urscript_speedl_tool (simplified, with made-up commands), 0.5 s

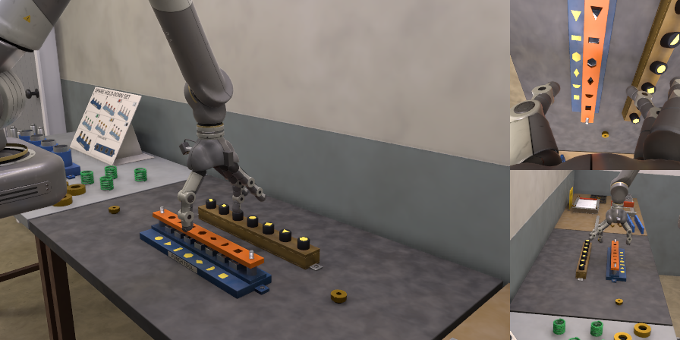R -95 407 1031, 2 100 -1, 71 0 71, 122, tips 0 -76 176, 30 124 157, 0 69 178, -30 125 157. Camera 1382, 0 29 96, 100 0 0

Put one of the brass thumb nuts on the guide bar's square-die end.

speedl(in_tool([-0.221, 0.046, 0.025, -0.01, 0.02, -1.10]), a=5)
rq_move(106)
set_thumb([0.000, 0.022, 0.000])
set_index([0.000, 0.000, 0.000])
set_middle([0.000, -0.036, 0.000])
set_ring([0.000, 0.000, 0.000])
